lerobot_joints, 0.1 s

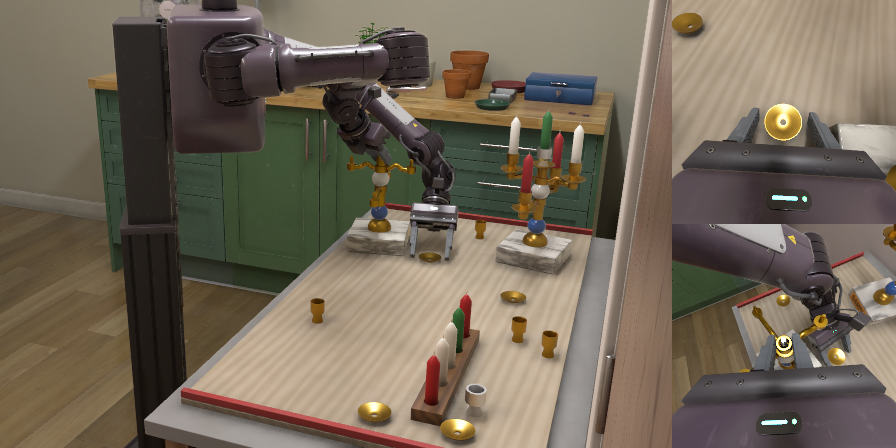R joints 96 11 -104 117 -54 -41 -32, 427 128 236, 55 44 -71, 63 -78 0, 23. L joints 77 16 -125 55 -24 48 -141, 526 13 30, -25 -66 -71, -93 36 0, 70. Torso joints 758. Base. Camera 31 -1648 729, 15 93 -34, 99 -16 1
{"right_j1.pos": 96.1, "right_j2.pos": 10.8, "right_j3.pos": -104.3, "right_j4.pos": 116.6, "right_j5.pos": -53.6, "right_j6.pos": -41.1, "right_j7.pos": -32.2, "right_grip.pos": 21, "left_j1.pos": 76.6, "left_j2.pos": 16.0, "left_j3.pos": -124.6, "left_j4.pos": 54.7, "left_j5.pos": -23.8, "left_j6.pos": 48.2, "left_j7.pos": -140.9, "left_grip.pos": 63, "t1.pos": 758.1, "forward.pos": 0.0, "left.pos": 0.0, "turn_left.pos": 0.0}

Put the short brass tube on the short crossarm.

{"right_j1.pos": 96.0, "right_j2.pos": 10.7, "right_j3.pos": -104.4, "right_j4.pos": 116.5, "right_j5.pos": -53.4, "right_j6.pos": -41.1, "right_j7.pos": -32.3, "right_grip.pos": 32, "left_j1.pos": 76.5, "left_j2.pos": 15.9, "left_j3.pos": -124.5, "left_j4.pos": 54.4, "left_j5.pos": -23.7, "left_j6.pos": 48.4, "left_j7.pos": -140.9, "left_grip.pos": 42, "t1.pos": 758.1, "forward.pos": 0.0, "left.pos": 0.1, "turn_left.pos": 0.0}
